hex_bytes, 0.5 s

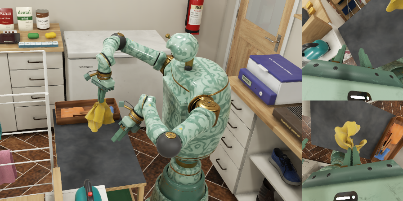R -169 847 1439, -9 100 -2, -73 -5 68, 3. L -73 927 1247, -57 80 -17, 39 45 80, 40. Base. Camera 1132, 4 50 87, 100 -8 0

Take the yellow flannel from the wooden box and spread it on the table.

800800800800800800F629E59027F397F98365AA32800800800
